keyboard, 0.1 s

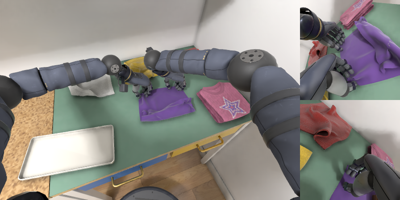R 113 524 498, 3 100 1, 94 -4 33, 20, tips 15 29 125, 21 64 125, 4 64 125, -13 65 121, -28 67 109. L -34 527 442, 1 100 1, -95 1 -32, 17, tips 15 -31 124, 21 -64 125, 4 -63 125, -13 -58 122, -28 -61 109. Base. Head 5 52. Camera 1342, 0 79 62, 100 0 0

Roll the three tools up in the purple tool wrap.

R> r1 s1 z19 thumb 0 -8 0 index 0 8 0 middle 0 7 0 ring 0 5 0 little 0 7 0 L> x8 thumb 0 -6 -2 index 0 3 -1 middle 0 2 -1
